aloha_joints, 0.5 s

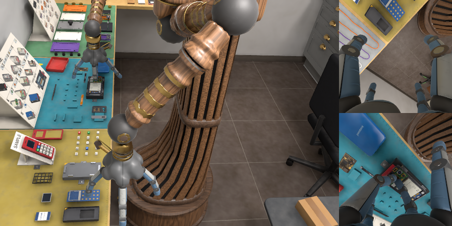R joints 56 77 -123 134 57 -77 -5, 415 -186 872, 0 0 -100, 0 100 0, 0, tips 0 -9 179, 129 0 171, 0 11 179, -115 0 177. L joints 107 124 -133 122 -75 39 -95, 262 686 1020, 0 0 -100, 0 -100 0, 195, tips 0 110 179, 110 0 179, 0 -110 179, -110 0 179. Torso joints 416. Base. Camera 255 1367 1937, -13 -76 -64, -99 9 9
[1.864, 2.160, -2.325, 2.137, -1.307, 0.678, -1.664, 1.00, 0.000, 0.110, 0.179, 0.110, 0.000, 0.179, 0.000, -0.110, 0.179, -0.110, 0.000, 0.179, 0.985, 1.336, -2.147, 2.339, 0.990, -1.351, -0.085, 0.00, 0.000, -0.009, 0.179, 0.129, 0.000, 0.171, 0.000, 0.011, 0.179, -0.115, 0.000, 0.177, 0.416, 0.000, 0.000, 0.000]

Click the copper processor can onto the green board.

[1.861, 2.160, -2.325, 2.137, -1.306, 0.680, -1.662, 1.00, 0.000, 0.110, 0.179, 0.110, 0.000, 0.179, 0.000, -0.110, 0.179, -0.110, 0.000, 0.179, 0.984, 1.328, -2.158, 2.327, 0.979, -1.344, -0.089, 0.00, 0.000, 0.006, 0.170, 0.129, 0.000, 0.171, 0.000, -0.011, 0.165, -0.116, 0.000, 0.176, 0.415, 0.000, 0.000, 0.000]
